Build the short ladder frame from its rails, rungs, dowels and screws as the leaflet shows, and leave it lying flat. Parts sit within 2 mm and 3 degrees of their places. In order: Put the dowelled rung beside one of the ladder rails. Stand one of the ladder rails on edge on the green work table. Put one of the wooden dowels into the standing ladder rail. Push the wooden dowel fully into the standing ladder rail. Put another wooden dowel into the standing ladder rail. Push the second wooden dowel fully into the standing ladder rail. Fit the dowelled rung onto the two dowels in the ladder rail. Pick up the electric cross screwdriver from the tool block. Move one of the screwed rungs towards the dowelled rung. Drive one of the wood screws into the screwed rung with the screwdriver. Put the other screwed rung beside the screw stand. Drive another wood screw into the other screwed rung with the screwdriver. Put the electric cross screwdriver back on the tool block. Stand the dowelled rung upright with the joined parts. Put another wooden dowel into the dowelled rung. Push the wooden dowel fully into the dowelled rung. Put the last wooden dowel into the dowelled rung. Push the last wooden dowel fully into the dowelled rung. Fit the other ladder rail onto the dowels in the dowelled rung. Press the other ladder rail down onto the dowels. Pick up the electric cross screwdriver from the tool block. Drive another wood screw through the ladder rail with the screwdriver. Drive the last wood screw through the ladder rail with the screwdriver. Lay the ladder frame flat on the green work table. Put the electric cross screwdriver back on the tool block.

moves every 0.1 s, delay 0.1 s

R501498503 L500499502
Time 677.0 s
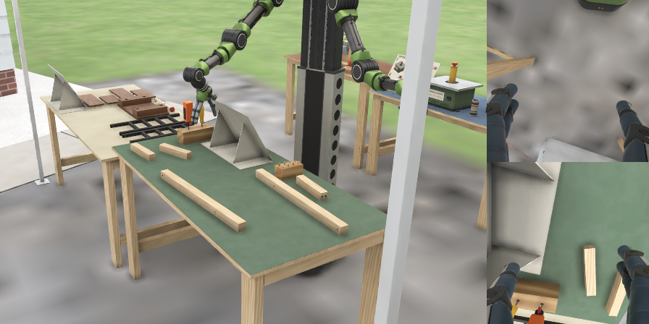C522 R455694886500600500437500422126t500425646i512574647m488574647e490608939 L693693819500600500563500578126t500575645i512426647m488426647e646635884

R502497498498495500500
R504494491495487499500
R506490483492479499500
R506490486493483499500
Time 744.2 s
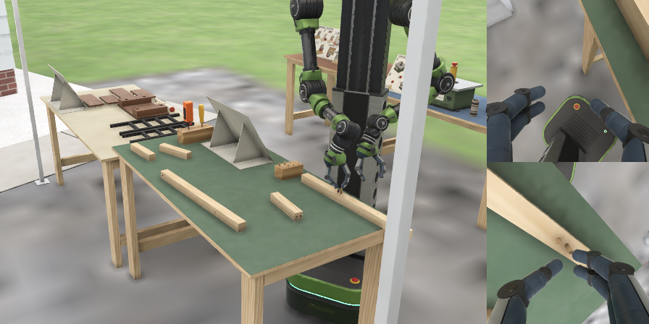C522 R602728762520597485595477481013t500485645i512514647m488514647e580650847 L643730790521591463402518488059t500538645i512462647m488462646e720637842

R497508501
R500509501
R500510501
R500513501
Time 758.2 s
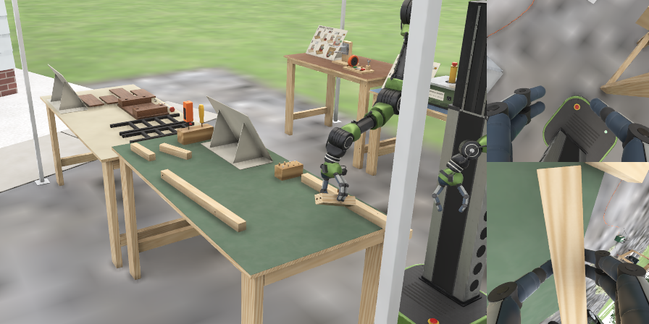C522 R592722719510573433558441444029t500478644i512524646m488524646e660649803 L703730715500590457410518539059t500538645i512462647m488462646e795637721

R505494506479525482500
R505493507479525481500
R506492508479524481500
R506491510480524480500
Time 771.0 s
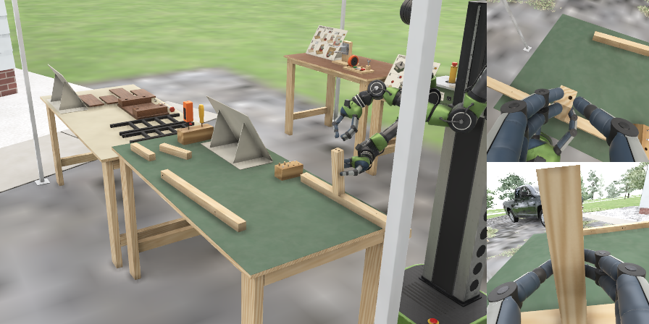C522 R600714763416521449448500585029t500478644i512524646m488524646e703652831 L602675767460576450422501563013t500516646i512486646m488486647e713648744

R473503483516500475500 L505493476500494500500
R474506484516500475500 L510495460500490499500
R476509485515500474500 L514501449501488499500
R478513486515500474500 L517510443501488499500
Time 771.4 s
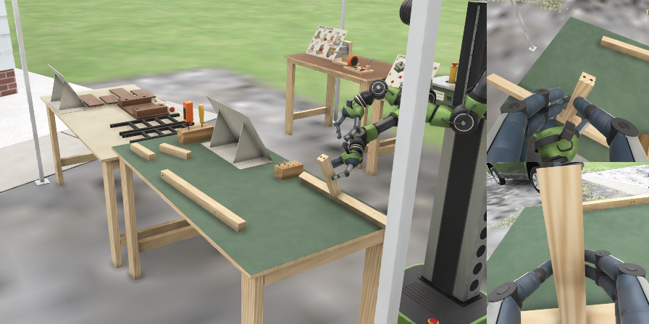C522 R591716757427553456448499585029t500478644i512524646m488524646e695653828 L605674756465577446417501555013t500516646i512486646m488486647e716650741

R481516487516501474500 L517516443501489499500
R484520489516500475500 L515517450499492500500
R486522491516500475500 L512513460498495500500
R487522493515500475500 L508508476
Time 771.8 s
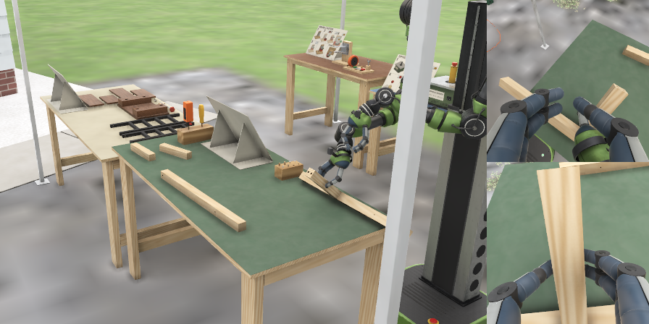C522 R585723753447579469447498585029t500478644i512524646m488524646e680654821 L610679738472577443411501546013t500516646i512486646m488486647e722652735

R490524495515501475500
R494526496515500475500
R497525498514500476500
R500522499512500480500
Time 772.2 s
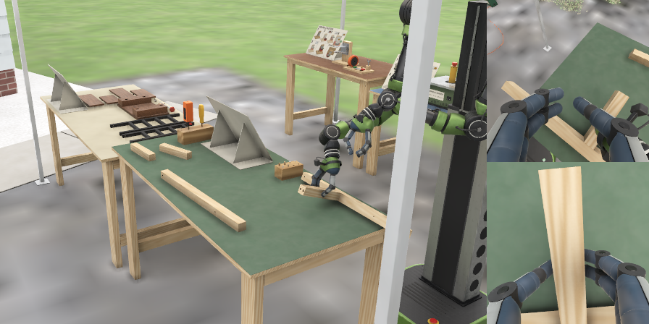C522 R582733752473595486447498585029t500478644i512524646m488524646e661651812 L611680735472577442411502546013t500516646i512486646m488486647e724652735

R502517500510500484500
R503514501508500488500 L502499500
R504512502506499490500
R505512502506499490500
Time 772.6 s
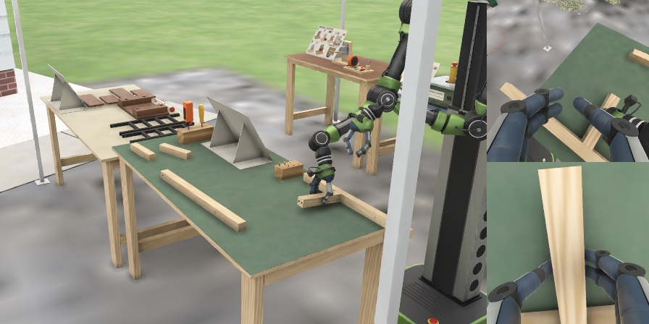C522 R583739752490599497447497585029t500478644i512524646m488524646e648646805 L611680735472577442411502546013t500516646i512486646m488486647e724652735

R504511502505499491500
R503507501504500494500
hold
hold
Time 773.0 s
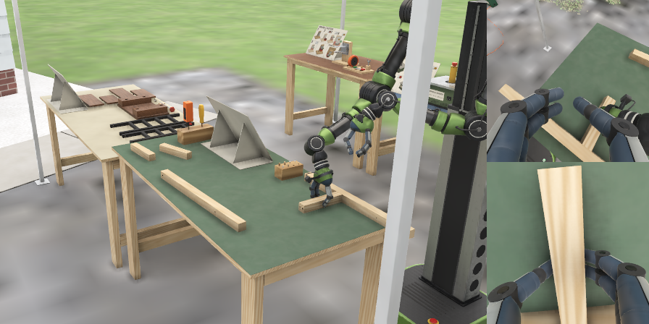C522 R584742753498600502447497585029t500478644i512524646m488524646e641641801 L611680735472577442411502546013t500516646i512486646m488486647e724652735

hold
Rt500526488i500478492m500478492
Rt500509497i500492498m500492498
Rt500499500i500501500m500501500
Rt500498500i500502500m500502500
Rt500497500i500503500m500503500
Rt500497500i500504500m500504500
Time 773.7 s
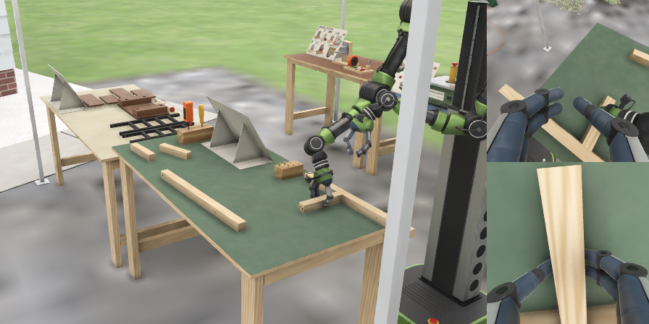C522 R584743753499600502447497584035t500475644i512526646m488526646e641641801 L611680735472577442411502546013t500516646i512486646m488486647e724652735

Rt500487501i500511500m500511500
hold
hold
Rt500496500
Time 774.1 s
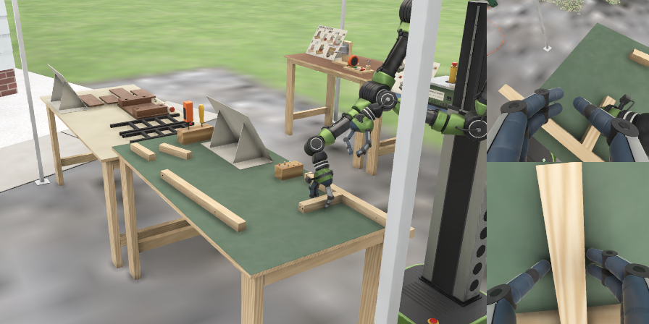C522 R584743753499600502446497584055t500464645i512536647m488536646e641641801 L611680735472577442411502546013t500516646i512486646m488486647e724652735

hold
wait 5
R502498500
hold
hold
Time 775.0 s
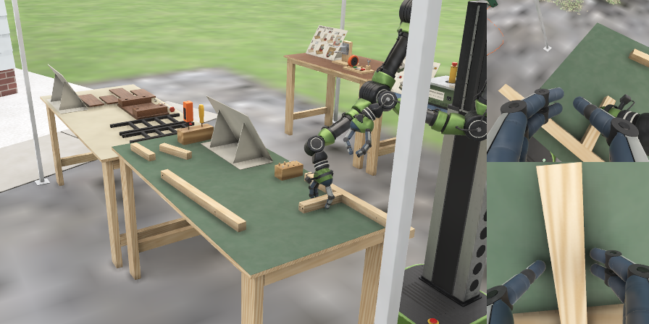C522 R584743753498600502446497584059t500461645i512537646m488537646e641641801 L611680735472577442411502546013t500516646i512486646m488486647e724652735

R502499500
hold
hold
R501487500 L503494489497497500500t500508500i500491501m500491500
R501474499 L504488476494494499500t500516500i500483501m500483500
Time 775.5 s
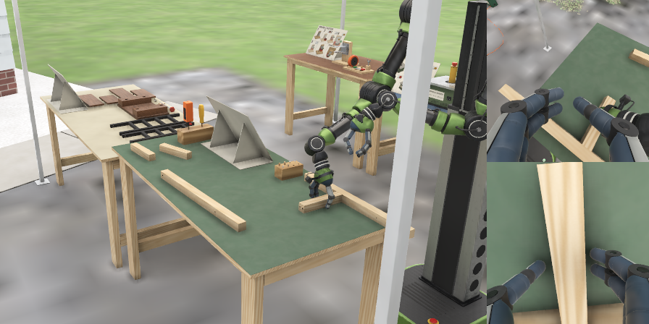C522 R584742753499600502446497584059t500461645i512537646m488537646e642642801 L611680735473576442411502545016t500517646i512484646m488484647e724652735

R503460499500500501500 L506481460491491497500t500523500i500476500m500476500
R508454500501501502500 L508478450489489496500t500519500i500480500m500480500
R523455504503502504500 L509475442488487496500
R539462508505503506500 L509474440488485497500
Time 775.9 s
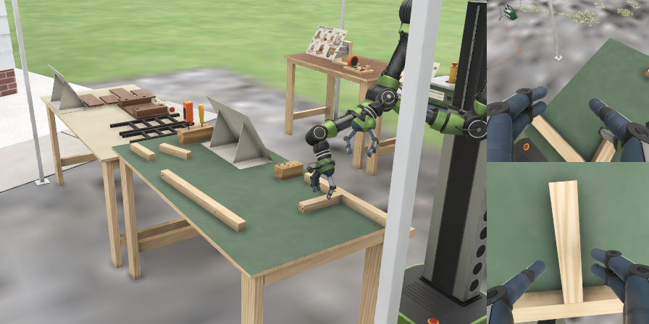C522 R586727753496600503447495585059t500461645i512538646m488537646e653647806 L614673719483570430406511533062t500540646i512461647m488461647e722652734

R554475511 L509474439488485497500
R561487514503501502500 L509475439488484498500
R563498516502499498500 L509475438488484498500
R563505518501498496500 L508475438488484499500
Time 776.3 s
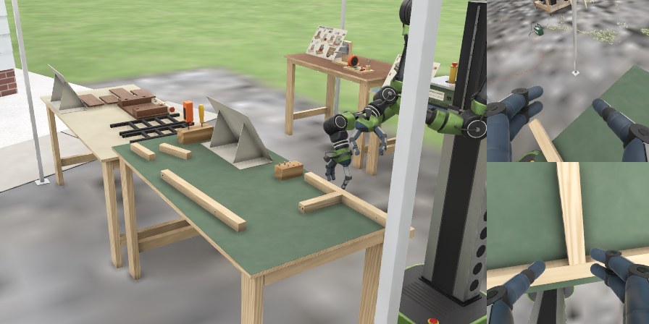C522 R605721758492599507449490585059t500461645i512538646m488537646e672653816 L617664697499560420402517513066t500542646i512459647m488459647e717651732

R562510520501497495500 L508476438488484500500
R561513522501497494500 L508476438487484500500
R560514524501496493500 L509476438487484501500
R559515525501496493500 L509475438488484501500
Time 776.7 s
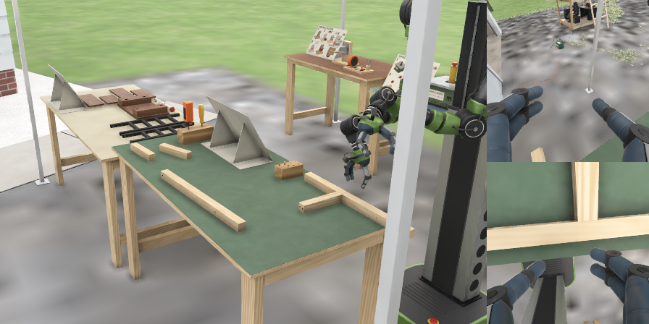C522 R626725765498600508445492583059t500461645i512538646m488537646e687654826 L620656675516548414402518492066t500542646i512459647m488459647e712649728

R558515527501496492500 L509475439488485501500
R557515528501496492500 L509475439488485501500
R555515530501496492500 L510475439488486501500
R555516532501496491500 L510474438488487502500
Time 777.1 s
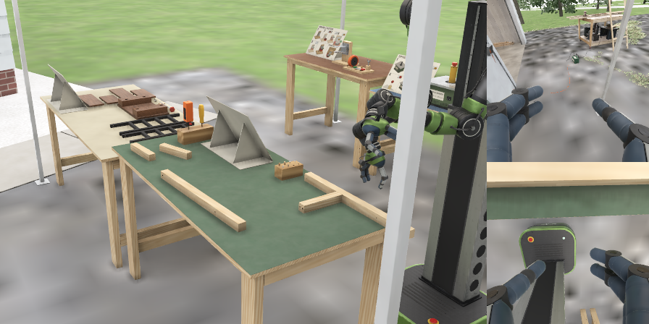C522 R646730775507599510440496580059t500461645i512538646m488537646e698652834 L624647654532536412405514472066t500542646i512459647m488459647e705647723

R554515533501496491500 L511474438488488502500
R554514534502496491500 L511474439489488502500
R553513535502497491500 L511474439489489501500
R552512537502498491500 L512473439490489501500
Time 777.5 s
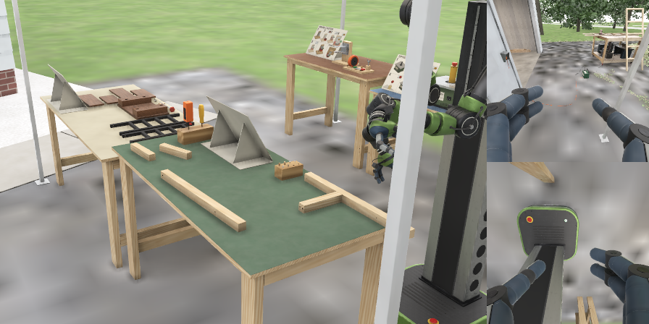C522 R664736787517598512437501577059t500461645i512538646m488537646e708649842 L628638632544525414410508456066t500542646i512459647m488459647e699643715

R551511538503498491500 L513473440490490501500
R549509538503499492500 L513473442491491501500
R542507533504499493500 L513476451492493501500
R533504527503500494500 L511480461494495501500
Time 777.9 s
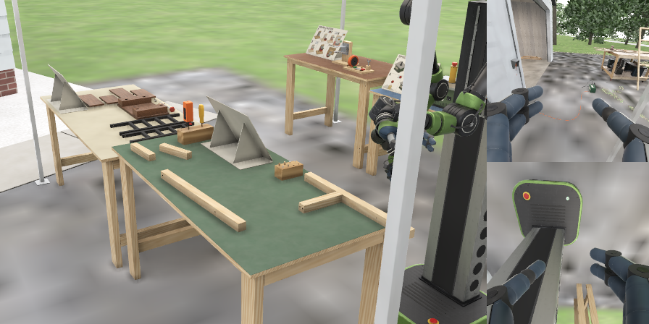C522 R681739801526595516436505577059t500461645i512538646m488537646e719644845 L633629612554516417416502445066t500542646i512459647m488459647e693637705

R520502517 L508487477496497501500
R510501509501500498500 L504493489
hold
hold
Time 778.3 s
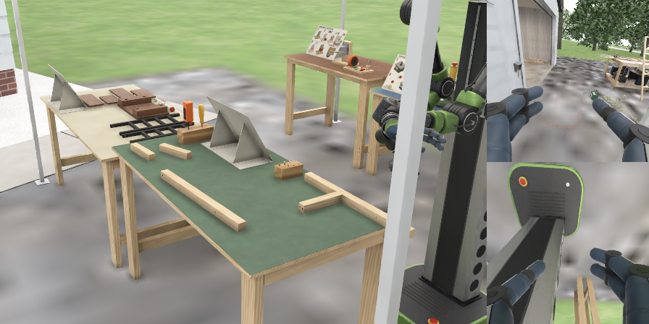C522 R686740805530594517436506577059t500461645i512538646m488537646e722643845 L635625606556513419418499443066t500542646i512459647m488459647e692635702

hold
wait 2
L501499501
R500501501 L501499502
hold
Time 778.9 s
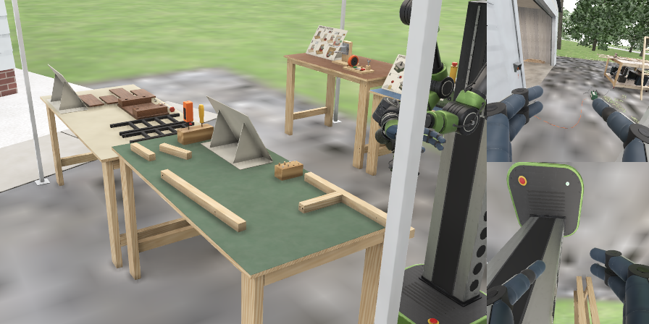C522 R686740805530594518436506577059t500461645i512538646m488537646e722643845 L634625606556513418418499443066t500542646i512459647m488459647e692635702

hold
hold
hold
B500499500
B500496500
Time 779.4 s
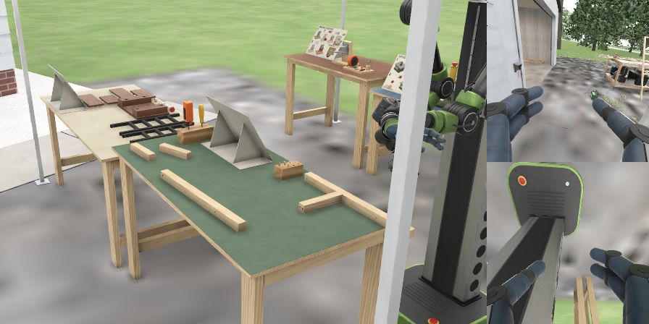C522 R686740805530594518436506577059t500461645i512538646m488537646e722643845 L634625606556513418418499443066t500542646i512459647m488459647e692635702

B500491500
B500485500
L499498503500500500500 B500480500
B500475500
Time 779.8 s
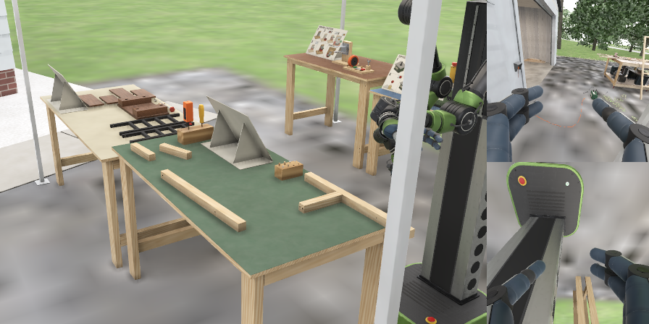C522 R683740809529594518436505577059t500461645i512538646m488537646e719643850 L632626610556514418418499443066t500542646i512459647m488459647e689635707

B500470500
B500465500
B500461500
B500457500
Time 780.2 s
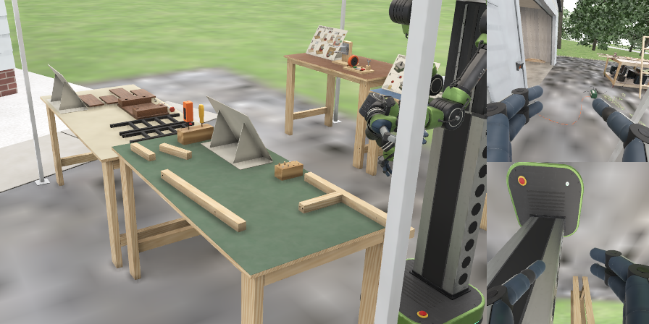C522 R676740822530594518436506577059t500461645i512538646m488537646e712643862 L624626622556514418418499443066t500542646i512459647m488459647e682635719

B500453500
B500449500
B500445500
B500442500
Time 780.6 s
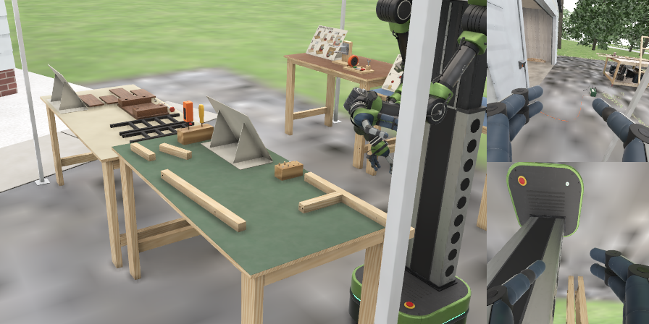C522 R665740839530594518436506577059t500461645i512538646m488537646e701643879 L613626640556514418418499443066t500542646i512459647m488459647e670635737

B500439500
B500436500
B500433500
B500431500
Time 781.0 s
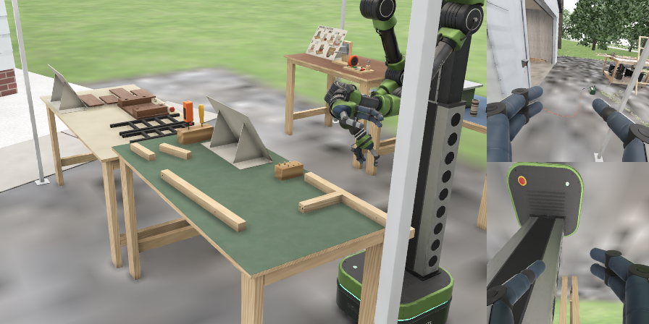C522 R651740862530594518436506577059t500461645i512538646m488537646e687643902 L599626663556514418418499443066t500542646i512459647m488459647e657635759

B500430500
B500428500
B500427499
B500426499
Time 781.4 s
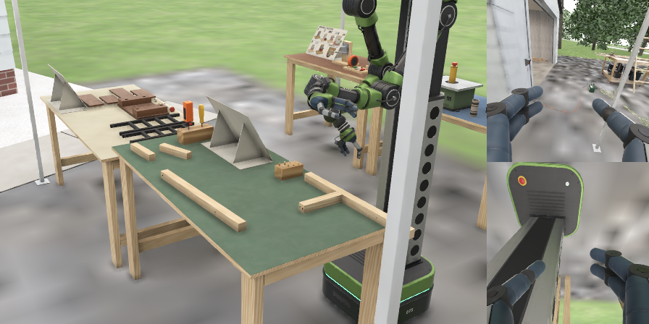C522 R635740887530594518436506577059t500461645i512538646m488537646e671643927 L583625688556514418418499443066t500542646i512459647m488459647e641635785

B500426500
B500426500
B500427500
B500427500
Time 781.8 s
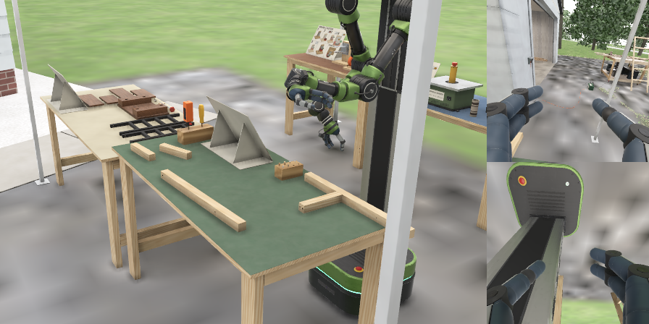C522 R619740914530594518436506577059t500461645i512538646m488537646e655643953 L567625715556513418418499443066t500542646i512459647m488459647e624635811

B500428500
B500430500
B500432500
B500434500
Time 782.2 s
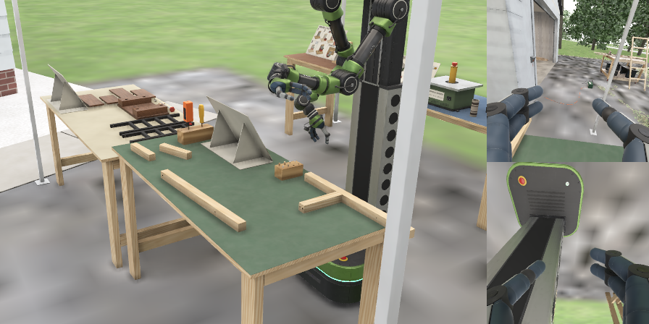C522 R603740939530594518436506577059t500461645i512538646m488537646e639643978 L551625740556513418418499443066t500542646i512459647m488459647e609635836

B500436500
B500439500
B500442500
B500446500
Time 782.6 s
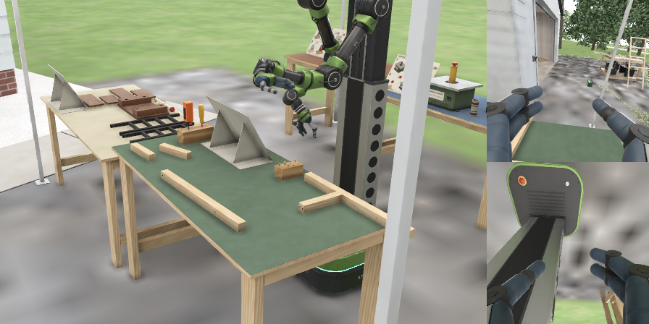C522 R589740961530594518436506577059t500461645i512538646m488537646e626643999 L538625762556513418418499443066t500542646i512459647m488459647e595635858

B500449500
B500453500
B500457500
B500462500
